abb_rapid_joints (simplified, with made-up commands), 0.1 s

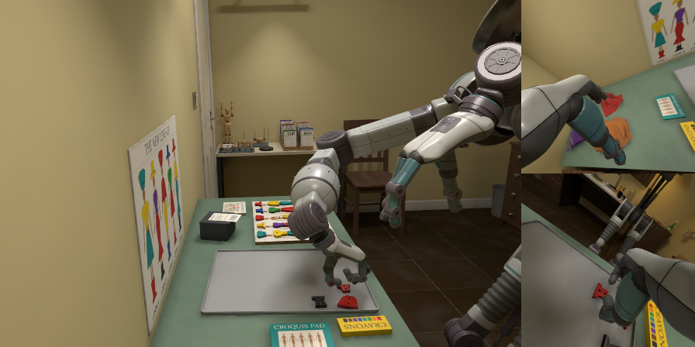R joints 97 18 -97 89 108 -93 -114, 534 45 27, -3 -1 -100, -99 -10 3, 15, tips 24 33 133, 26 83 136, 9 54 93. L joints 104 94 -60 141 70 -86 66, 498 417 402, 2 1 -100, -94 -35 -3, 119, tips 22 14 152, 30 -130 154, 6 -130 154. Torso joints 460. Base. Camera 783 1053 645, -1 -96 -26, -100 1 -2
T_ROB_R: MoveAbsJ [96.5,17.9,-96.9,89.3,107.8,-93.4,-114.1], v10, fine, tool0;
T_ROB_R: g_MoveTo 14.7;
T_ROB_R: Set_thumb [24.1,33.4,133.4];
T_ROB_R: Set_index [26.0,82.9,135.6];
T_ROB_R: Set_middle [8.7,54.0,93.1];
T_ROB_L: MoveAbsJ [104.4,94.3,-59.6,140.6,70.4,-86.5,65.9], v10, fine, tool0;
T_ROB_L: g_MoveTo 119.0;
T_ROB_L: Set_thumb [21.6,13.6,151.9];
T_ROB_L: Set_index [29.9,-129.7,153.6];
T_ROB_L: Set_middle [5.8,-130.2,154.5];
Set_torso [460.4];
Set_base [0.0,0.0,0.0];

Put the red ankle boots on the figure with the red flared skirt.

T_ROB_R: MoveAbsJ [96.2,17.8,-97.1,89.2,107.1,-93.1,-114.2], v50, fine, tool0;
T_ROB_R: g_MoveTo 14.8;
T_ROB_R: Set_thumb [23.9,34.1,132.6];
T_ROB_R: Set_index [26.0,83.1,135.7];
T_ROB_R: Set_middle [8.7,54.0,92.7];
T_ROB_L: MoveAbsJ [104.4,94.4,-59.6,140.6,70.5,-86.3,65.9], v10, fine, tool0;
